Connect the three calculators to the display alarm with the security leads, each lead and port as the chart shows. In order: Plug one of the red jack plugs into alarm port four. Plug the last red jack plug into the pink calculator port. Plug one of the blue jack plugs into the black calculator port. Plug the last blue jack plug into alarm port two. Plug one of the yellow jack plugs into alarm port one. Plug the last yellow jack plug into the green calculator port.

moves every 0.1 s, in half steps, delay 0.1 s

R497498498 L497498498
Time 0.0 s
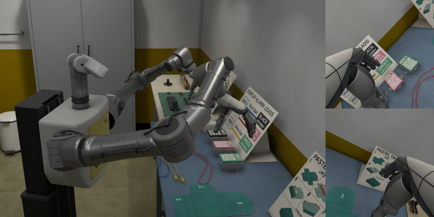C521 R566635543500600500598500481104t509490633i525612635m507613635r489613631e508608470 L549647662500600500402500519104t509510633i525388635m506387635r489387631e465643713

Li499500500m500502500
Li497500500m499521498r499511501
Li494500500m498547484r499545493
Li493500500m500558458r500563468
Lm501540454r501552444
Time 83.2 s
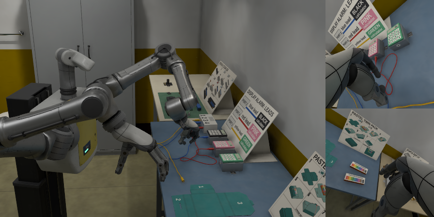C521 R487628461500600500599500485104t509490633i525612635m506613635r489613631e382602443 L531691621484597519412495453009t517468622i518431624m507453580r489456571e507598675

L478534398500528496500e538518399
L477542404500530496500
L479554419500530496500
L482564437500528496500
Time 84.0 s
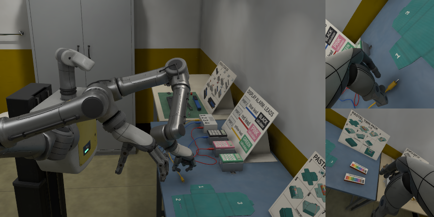C521 R487628462500600500599500485104t509490633i525612635m506613635r489613631e382602443 L525710597495597524402500482009t517468622i518431624m507453580r489456571e517609648

hold
hold
hold
L500498504
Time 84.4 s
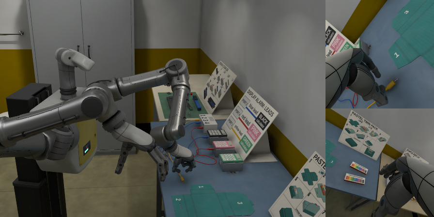C521 R487628461500600500599500485104t509490633i525612635m506613635r489613631e382602443 L525710596495597524402499483009t517468622i518431624m507453580r489456571e517610648

L500498507
hold
hold
hold
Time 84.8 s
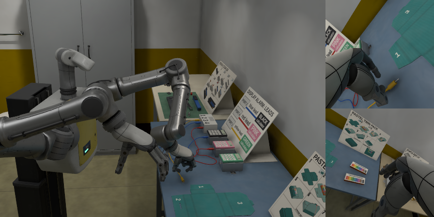C521 R487628462500600500599500485104t509490633i525612635m506613635r489613631e382602443 L526710597495597524402499483009t517468622i518431624m507453580r489456571e517609649

L500496493500492500500
L501492487500482500500
L502490485500474500500
L502490489500468500500
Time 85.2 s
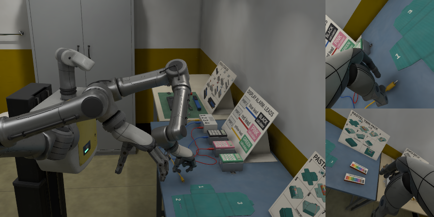C521 R487628462500600500599500485104t509490633i525612635m506613635r489613631e382602443 L526709595493597523403499474009t517468622i518431624m507453580r489456571e518610647

L501494494500464500500
L502494497500460500500
L501494498500460500500
L500494500501462498500
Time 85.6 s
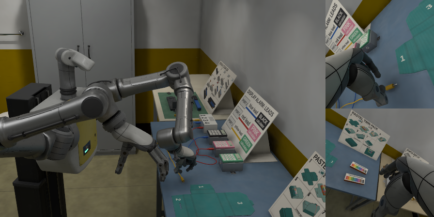C521 R487628462500600500599500485104t509490633i525612635m506613635r489613631e382602443 L526708593486597520415499447009t517468622i518431624m507453580r489456571e518613642

L500496500501462498500
L500496500500462500500
L500496500500462500500
L501496503500462500500
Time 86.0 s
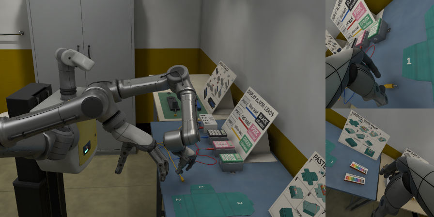C521 R487628461500600500599500485104t509490633i525612635m506613635r489613631e382602443 L526707593482597517431500428009t517468622i518431624m507453580r489456571e519615640

L498496503500462500500
L498496503500462500500e499498490
L499496502500462500500e496486483
L501496503500462500500
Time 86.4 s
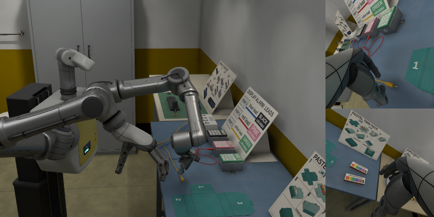C521 R487628462500600500599500485104t509490633i525612635m506613635r489613631e382602443 L526707593479597511453500412009t517468622i518431624m507453580r489456571e519617639

L500496504500462500500
L500496504500462500500
L500496504499462502500
L497498505499462502500
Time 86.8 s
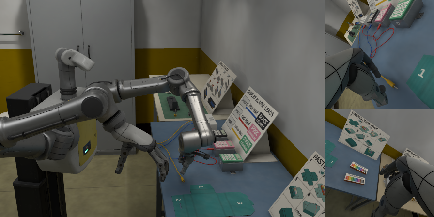C521 R487628462500600500599500485104t509490633i525612635m506613635r489613631e382602443 L527706592476597504483500401009t517468622i518431624m507453580r489456571e520618639

L499498506498460499500
L500498504500460500500
L499496506500462500500
L497496505500462500500
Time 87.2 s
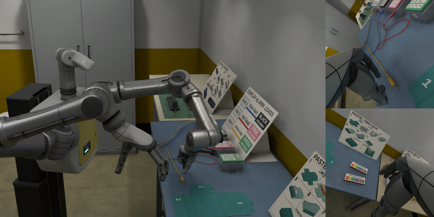C521 R487628462500600500599500485104t509490633i525612635m506613635r489613631e382602443 L527706593476597497511500401009t517468622i518431624m507453580r489456571e520622642

L497498505500462500500
L497498505500462500500
L500498504498462499500
L498498503497462501500e500506519
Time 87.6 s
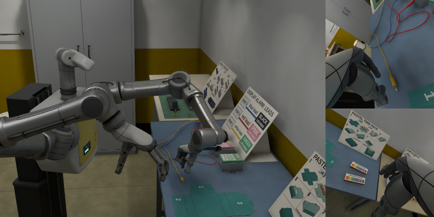C521 R487628462500600500599500485104t509490633i525612635m506613635r489613631e382602443 L526705593478597491538500408009t517468622i518431624m507453580r489456571e521624646

L497498505499462502500
L497498505500462500500
L499498506500462500500
L499498506498462499500
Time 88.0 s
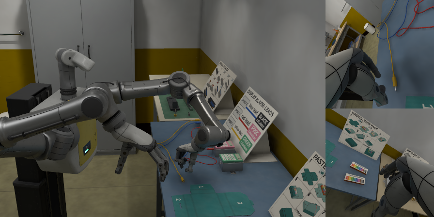C521 R487628462500600500599500485104t509490633i525612635m506613635r489613631e382602443 L526705593481597485562500422009t517468622i518431624m507453580r489456571e521625650

L497498505497460501500
L494498506499460502500
L495500504499462502500
L497500505500462500500
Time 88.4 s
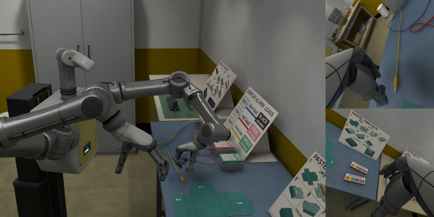C521 R487628462500600500599500485104t509490633i525612635m506613635r489613631e382602443 L526705593486597480582500442009t517468622i518431624m507453580r489456571e520627657

L497500505498462499500
L497500505498462499500
L497500505499462502500e494516536
L497500505499462502500
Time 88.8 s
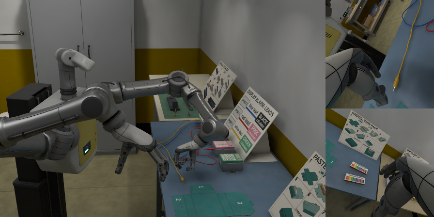C521 R487628462500600500599500485104t509490633i525612635m506613635r489613631e382602443 L526706594492597477594500467009t517468622i518431624m507453580r489456571e519629665

L495502504497462501500
L497502505498462499500
L497504505500462500500
L496506502500462500500
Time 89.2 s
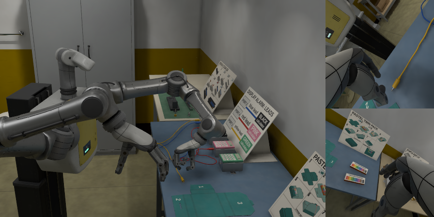C521 R487628462500600500599500485104t509490633i525612635m506613635r489613631e382602443 L526706594498597476600499491009t517468622i518431624m507453580r489456571e517630671

L496508502497462501500
L497510505497466501500
L497514505498472499500
L496516502498482499500
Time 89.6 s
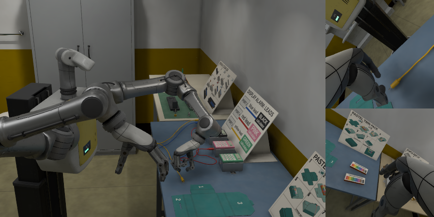C521 R487628462500600500599500485104t509490633i525612635m506613635r489613631e382602443 L526709594505597476598500519009t517468622i518431624m507453580r489456571e515631679

L497510501
hold
L499500502500500500500
hold
L498498503
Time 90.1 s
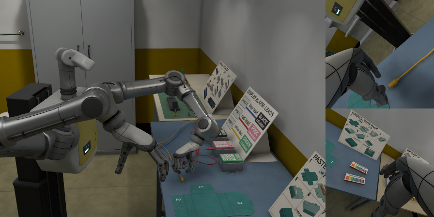C521 R487628462500600500599500485104t509490633i525612635m506613635r489613631e382602443 L526711594506597476597500522009t517468622i518431624m507453580r489456571e514632680

L497494512500508500500
L496490518500516500500
L496488518500526500500
L498490515500534500500
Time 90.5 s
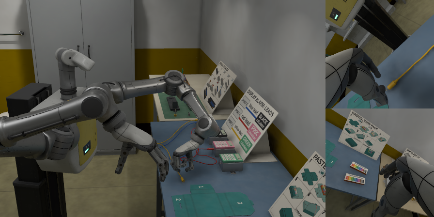C521 R487628462500600500599500485104t509490633i525612635m506613635r489613631e382602443 L526709597504597476599500515009t517468622i518431624m507453580r489456571e514632680

L500492512500540500500
L499492509500540500500
L499492506500540500500
L500494504500540500500
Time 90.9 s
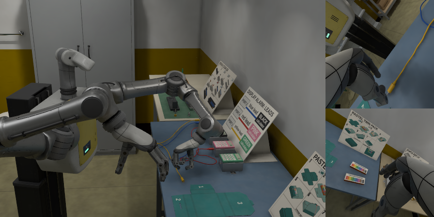C521 R487628462500600500599500485104t509490633i525612635m506613635r489613631e382602443 L525708599496597475599500484009t517468622i518431624m507453580r489456571e516631674

L500496504501540498500
L500496504503540499500
L501494503503540499500e510486457
L499494502500540500500
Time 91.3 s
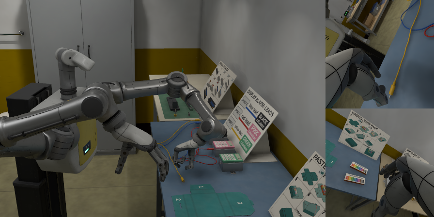C521 R487628462500600500599500485104t509490633i525612635m506613635r489613631e382602443 L525707599490597477591500459009t517468622i518431624m507453580r489456571e518631669

L499496502500540500500
L501496503501540498500
L499496502501540498500
L497496501500540500500
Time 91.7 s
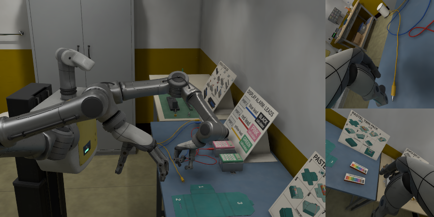C521 R487628462500600500599500485104t509490633i525612635m506613635r489613631e382602443 L525706599484597481576500435009t517468622i518431624m507453580r489456571e519628662

L498496499500540500500
L500496500501540498500
L499496502503538499500
L497496501502538501500
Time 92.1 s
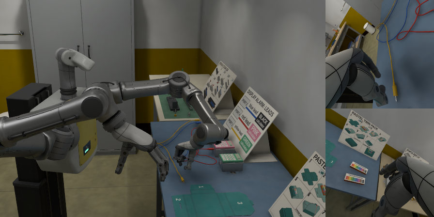C521 R487628462500600500599500485104t509490633i525612635m506613635r489613631e382602443 L525706599479597487551500414009t517468622i518431624m507453580r489456571e520626655

L500496500500540500500
L500498500501540498500e498472468
L498498499501540498500e496460465
L498496499501540498500
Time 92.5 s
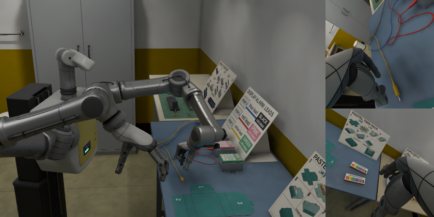C521 R487628462500600500599500485104t509490633i525612635m506613635r489613631e382602443 L525706599476597494524500403009t517468622i518431624m507453580r489456571e520621649

L498496499500540500500
L500496500500538500500
L500496500500538500500
L498498499500540500500
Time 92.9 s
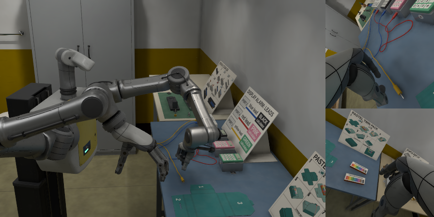C521 R487628462500600500599500485104t509490633i525612635m506613635r489613631e382602443 L525705599475597500500500400009t517468622i518431624m507453580r489456571e520618646

L497498498500540500500
L498498499499540497500
L497498501499540497500e496480488
L497498501500540500500
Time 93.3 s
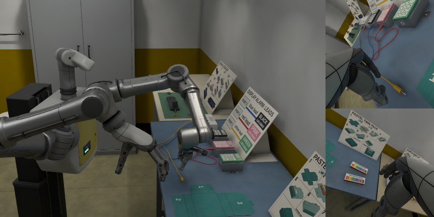C521 R487628462500600500599500485104t509490633i525612635m506613635r489613631e382602443 L525705599477597508467500405009t517468622i518431624m507453580r489456571e519614643

L498498499500540500500
L498498499500538500500
L498500499500538500500
L497500501500540500500
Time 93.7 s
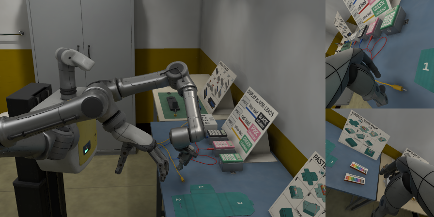C521 R487628462500600500599500485104t509490633i525612635m506613635r489613631e382602443 L525705598479597515442500418009t517468622i518431624m507453580r489456571e518611642

L497500501498540499500
L496500500498540499500
L496502500500540500500
L497502501501538498500
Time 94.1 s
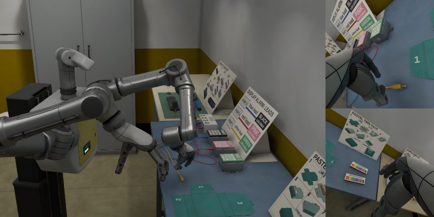C521 R487628462500600500599500485104t509490633i525612635m506613635r489613631e382602443 L525706598484597520421500439009t517468622i518431624m507453580r489456571e517608643

L498504499498538499500
L497506501498540499500
L497508501500538500500
L497510501500536500500
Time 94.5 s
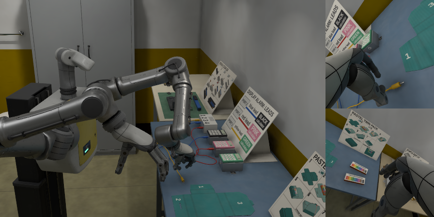C521 R487628462500600500599500485104t509490633i525612635m506613635r489613631e382602443 L525707598490597523408500460009t517468622i518431624m507453580r489456571e517607645

L497514501500528500500
L496516502498518499500
L496512502498508499500
hold
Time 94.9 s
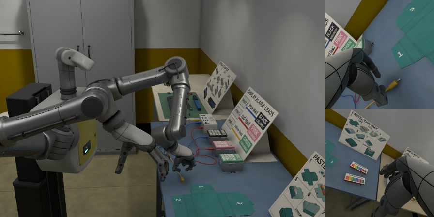C521 R487628462500600500599500485104t509490633i525612635m506613635r489613631e382602443 L525710598494597524403500477009t517468622i518431624m507453580r489456571e517607646

hold
L499498502500500500500
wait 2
L498518503e503512488
L498536503
L499542506
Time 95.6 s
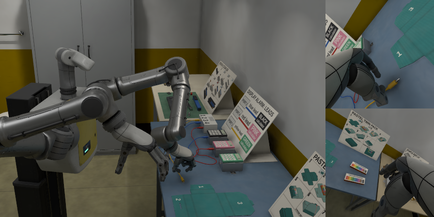C521 R487628462500600500599500485104t509490633i525612635m506613635r489613631e382602443 L525713598494597524403500477009t517468622i518431624m507453580r489456571e518609644

L499538506
L499532506
L497522505
L498512503
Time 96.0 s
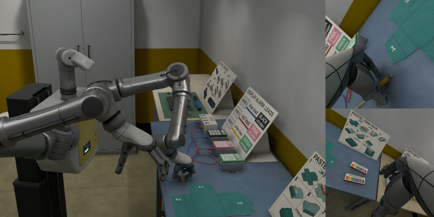C521 R487628462500600500599500485104t509490633i525612635m506613635r489613631e382602443 L525720598494597524403500477009t517468622i518431624m507453580r489456571e519614643

hold
L497502501500502500500
hold
Lt500498500i500501501
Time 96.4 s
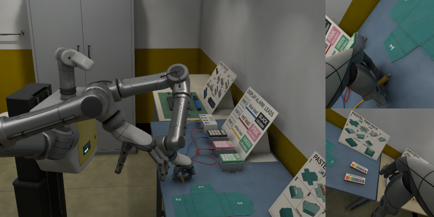C521 R487628462500600500599500485104t509490633i525612635m506613635r489613631e382602443 L525721599495597524403500478009t517468622i518431623m507453580r489456571e519615643

Lt501495500i501504501
hold
Lt501495500i501504500
Lt501495500i500504500
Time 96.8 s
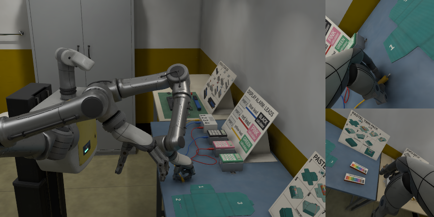C521 R487628462500600500599500485104t509490633i525612635m506613635r489613631e382602443 L526721599495597524402501478004t517464622i519433623m507453580r489456571e519615643

Lt501495500i500504500
Lt501495500i500504501
Lt500495498i500504498m500500499
Lt501486494i503514493m500500497r500500498
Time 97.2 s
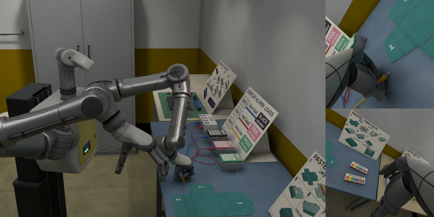C521 R487628462500600500599500485104t509490633i525612635m506613635r489613631e382602443 L525721598495597524402500478000t518459623i519436624m507453580r489456571e519614643

Lt503477488i505522486m500500496r500500497
Lt503475487i505523486r500500497
L498502503t503474487i505523486m500500497r500500497
L498498503t503474487m500500497r500500497
